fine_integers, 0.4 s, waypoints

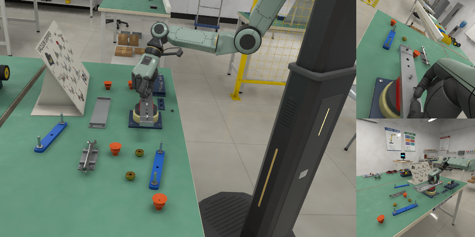R 326 417 890, -3 4 -100, -53 84 5, 0, tips 22 42 129, 24 68 131, 8 52 77, -13 50 69. Base. Camera -645 1004 1432, 69 -54 -48, -56 -82 11
32614,41731,88952,8680,-29973,-712,0,2200,4211,12899,2432,6815,13132,820,5181,7749,-1330,4970,6913,0,0,0

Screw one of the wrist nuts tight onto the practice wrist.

32765,41591,88731,601,-31349,-749,55,2398,5309,12299,2631,5676,12495,818,5446,7588,-1332,5217,6721,4,-1,-2
